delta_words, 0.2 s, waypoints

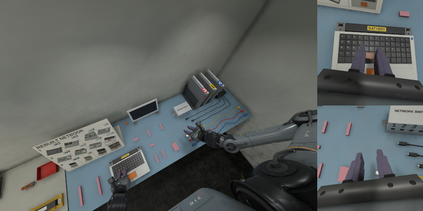R 209 764 200, -47 74 48, 71 0 70, 30. L -234 811 -63, -22 75 62, 94 -1 34, 23. Base. Camera 902, 0 89 46, 100 0 0

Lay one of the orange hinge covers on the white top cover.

R right 0 tipaway 0 L left 13 down 3 near 48 ccw 6 tipleft 1 close 23 B500500500
